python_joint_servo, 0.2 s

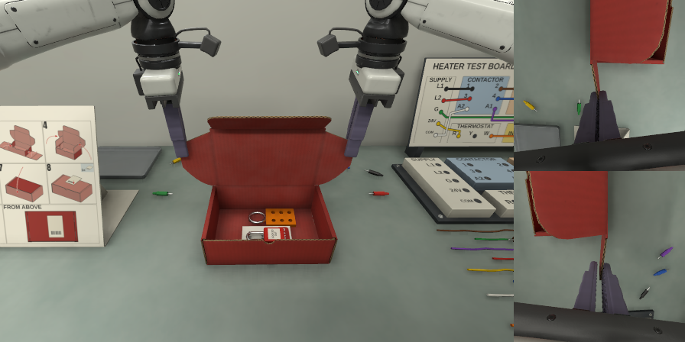R joints 110 24 -95 59 102 -100 -46, 588 -195 192, 5 -1 -100, 99 -15 5, 9. L joints 112 19 -98 59 106 -98 -41, 583 155 191, 5 0 -100, -98 -18 -5, 2. Torso joints 360. Base. Head 0 36. Camera 158 0 445, 81 0 -59, 0 -100 0
right.servo_j([1.919, 0.416, -1.659, 1.026, 1.782, -1.742, -0.801])
right.gripper.move(0.009)
left.servo_j([1.947, 0.340, -1.710, 1.023, 1.846, -1.704, -0.714])
left.gripper.move(0.002)
torso.move(0.360)
base.move(0.000, 0.000, 0.000)
head.move(0.000, 0.627)

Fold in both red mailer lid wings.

right.servo_j([1.937, 0.459, -1.666, 1.142, 1.811, -1.729, -0.406])
right.gripper.move(0.000)
left.servo_j([1.984, 0.378, -1.752, 1.140, 1.894, -1.671, -0.325])
left.gripper.move(0.000)
